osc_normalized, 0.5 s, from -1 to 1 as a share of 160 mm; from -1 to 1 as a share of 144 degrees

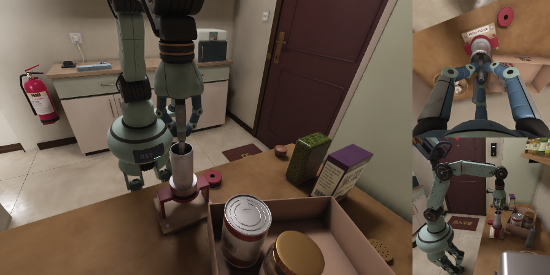R 509 -4 255, -1 0 -100, 77 64 0, 9, tips 0 -12 146, 10 6 146, -12 7 146. Camera 842 -136 474, -72 42 -55, 49 87 3

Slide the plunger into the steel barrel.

[-0.003, 0.007, 0.212, 0.000, 0.000, 0.009, 0.18, 0.000, -0.209, 0.014, 0.190, 0.114, 0.021, -0.190, 0.114, 0.020]
